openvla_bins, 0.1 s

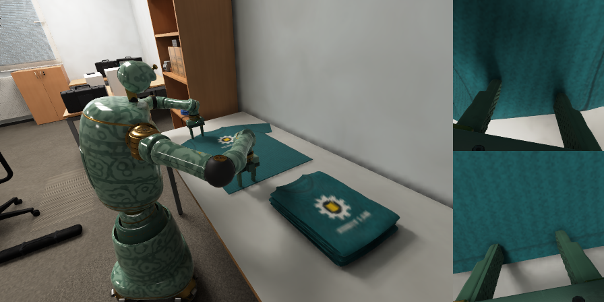R 92 137 1001, 8 88 48, 87 -29 39, 60. L -195 -102 1492, 9 87 48, -88 30 -38, 60. Base. Camera 623, -9 -87 -48

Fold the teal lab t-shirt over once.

128 129 128 128 128 128 139 128 129 129 128 128 128 139 128 128 128
